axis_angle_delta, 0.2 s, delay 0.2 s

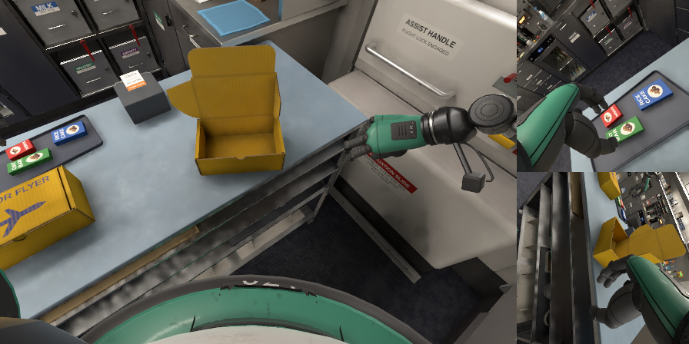R 428 -210 108, 34 9 -93, -4 100 9, 39, tips 15 20 124, 24 74 126, 6 74 125, -10 40 66, -22 39 60. L 425 630 129, 1 0 -100, -79 -62 0, 50, tips 15 -14 124, 24 -79 125, 6 -79 126, -10 -41 66, -21 -39 59. Base. Head 4 56. Camera 82 6 557, 54 4 -84, 7 -100 0

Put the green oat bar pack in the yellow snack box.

right position: 0.0 -0.1 0.0; gripper: 4.0; thumb: 0.0 0.0 0.0; index: 0.0 0.0 0.0; middle: 0.0 0.0 0.0; ring: 0.0 0.0 0.0; little: 0.1 0.0 0.0
left position: 0.3 0.0 -3.6; rotation: 0.09 0.05 -0.99 0.5; gripper: 5.0; thumb: 0.0 0.0 0.0; index: 0.0 0.0 0.0; middle: 0.0 0.0 0.0; ring: 0.0 0.0 0.0; little: 0.0 0.0 0.0
